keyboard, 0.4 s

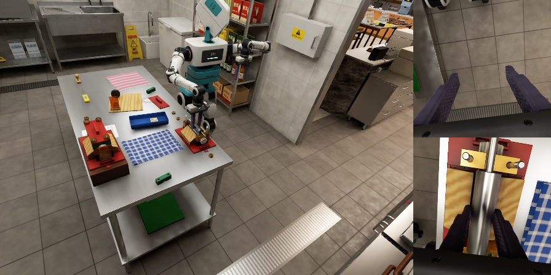R 19 897 1207, 0 100 -1, -84 0 -54, 37. L 340 739 1682, 0 100 0, 84 0 55, 80. Base. Camera 1005, 6 63 77, 99 -10 0

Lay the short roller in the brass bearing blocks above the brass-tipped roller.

R> f8 x37
